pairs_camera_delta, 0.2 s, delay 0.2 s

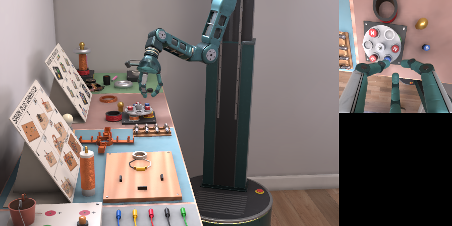R -94 -83 2064, -9 96 27, 31 -23 92, 31, tips 0 -24 153, 20 12 152, -21 12 153. Base. Camera 1470, 1 -95 -31

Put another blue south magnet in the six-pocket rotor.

position x=+0 y=-29 z=+65 rotation rx=-5.6 ry=-10.7 rz=+12.8 grip=+1 thumb thumb_x=+0 thumb_y=+0 thumb_z=+0 index index_x=+0 index_y=+0 index_z=+0 middle middle_x=+0 middle_y=+1 middle_z=+0 | base forward=+0 left=+0 turn_left=+0.0
